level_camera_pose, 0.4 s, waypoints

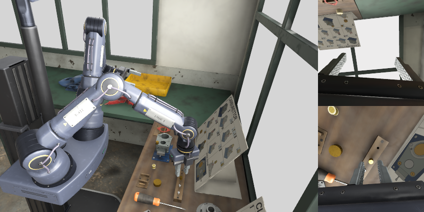R 132 692 656, 0 100 0, 92 0 40, 29. L -109 527 1213, 97 18 -18, 22 -18 96, 110. Base. Camera 757, 3 50 87, 100 -5 0
R533673414500600500592500540029 L473632553597518482522482596110 B500500500

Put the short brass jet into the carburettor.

R533680414500600500592500540029 L473632553597518482522481596110
